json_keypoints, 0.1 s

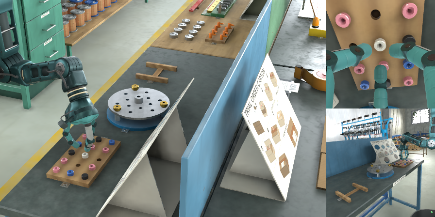R 231 -290 66, 0 0 -100, -11 99 0, 28, tips 0 -22 152, 19 11 152, -19 11 152. Base. Camera -131 -1537 940, 39 77 -50, 89 -45 1
{"arm": {"points": [231.0, -289.9, 185.8, 233.6, -313.6, 65.9, 228.3, -266.2, 65.8], "thumb": [0.0, -22.5, 152.5], "index": [19.0, 11.0, 152.3], "middle": [-19.1, 11.0, 152.5]}, "base": [0.0, 0.0, 0.000]}

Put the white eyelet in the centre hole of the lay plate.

{"arm": {"points": [231.9, -289.6, 176.8, 234.5, -313.4, 56.8, 229.3, -266.1, 56.7], "thumb": [0.0, -22.6, 152.3], "index": [19.4, 10.9, 152.4], "middle": [-19.1, 10.7, 152.4]}}
